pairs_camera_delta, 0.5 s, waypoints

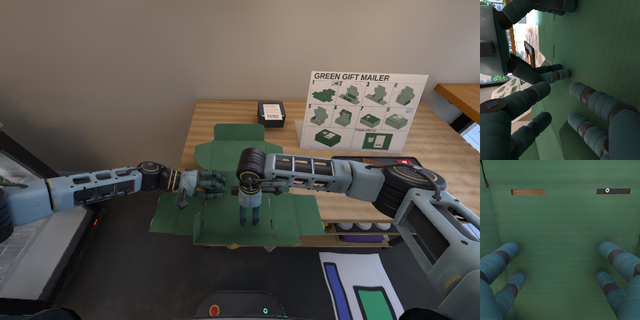R 28 156 601, 0 64 77, -2 77 -64, 81, tips 18 -50 131, 19 47 131, -19 49 132, -19 -47 132. L -63 91 609, 93 20 32, -37 61 70, 18, tips 19 17 131, 19 -17 131, -19 -17 131, -19 17 131. Base. Head 0 50. Camera 1379, 0 -64 -77

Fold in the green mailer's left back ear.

R: position x=+0 y=+0 z=+0 rotation rx=-0.1 ry=+0.0 rz=+0.0 grip=+1 thumb thumb_x=+0 thumb_y=+1 thumb_z=+0 index index_x=+0 index_y=+1 index_z=+0 middle middle_x=+0 middle_y=+0 middle_z=+0 ring ring_x=+0 ring_y=+0 ring_z=+0 | L: position x=+0 y=+0 z=+0 grip=-1 thumb thumb_x=+0 thumb_y=+0 thumb_z=-1 index index_x=+0 index_y=+0 index_z=+0 middle middle_x=+0 middle_y=-1 middle_z=-1 ring ring_x=+0 ring_y=+1 ring_z=+0 | base forward=+0 left=+0 turn_left=+0.0 | head pan=+0.0 tilt=-0.1
